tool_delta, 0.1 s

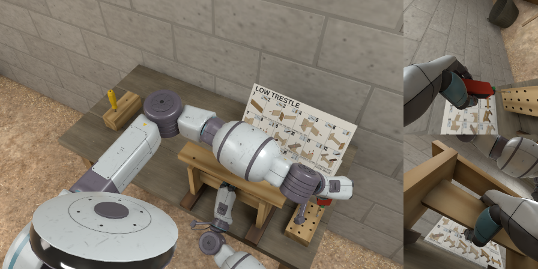R 80 1122 715, 46 20 86, 10 -98 17, 23, tips 22 30 149, 31 80 151, 6 67 152. L 356 970 574, 10 83 54, -99 7 8, 35, tips 21 -26 153, 30 -82 154, 5 -82 154. Base. Camera 1222, -3 77 64, 100 4 0

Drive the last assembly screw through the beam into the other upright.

R500500500501500500485t503541486i499486497m500491497 L499497504500500500485t504470492i499516495m501509497 B500500500
